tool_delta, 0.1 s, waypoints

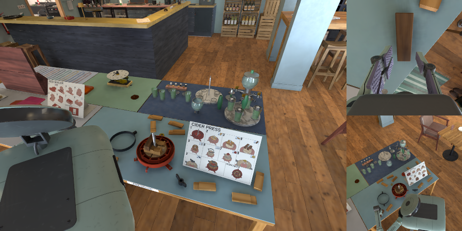R -618 877 779, 0 100 0, 22 0 -98, 49. Base. Camera 952, -2 62 79, 100 4 0

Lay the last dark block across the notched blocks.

R500500510 B500500500
